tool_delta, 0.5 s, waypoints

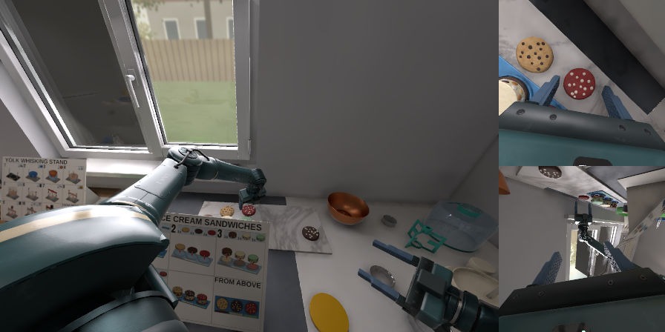R 302 405 240, -63 16 76, -70 30 -65, 80. L -1 561 603, -15 94 31, 90 0 43, 80. Base. Head 39 30. Camera 616, 0 50 87, 100 0 0

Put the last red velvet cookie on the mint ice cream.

R500500500500500500500 L495498524 B500500500 E500500
